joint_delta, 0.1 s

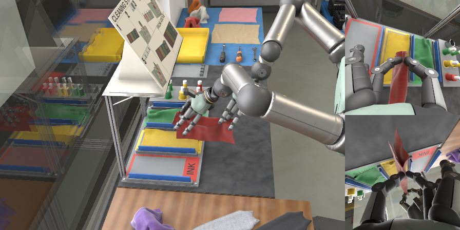R joints 127 28 -114 125 -51 -10 92, 531 -11 152, 50 31 -81, -16 95 27, 0, tips 0 -3 143, 23 85 142, 0 14 147, -23 88 141. L joints 116 16 -112 96 -61 -23 -84, 703 28 168, 74 -5 -67, 17 -95 26, 1, tips 0 12 144, 23 -86 141, 0 -7 145, -23 -87 141. Torso joints 605. Base. Camera 272 1261 1097, 29 -76 -58, -95 -31 -7

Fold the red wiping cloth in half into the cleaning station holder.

R500500500501500500501500t500502499i500500500m500492497r500505496 L500500500501500500501499t500498499i500501500m500502499r500500499 B506502500
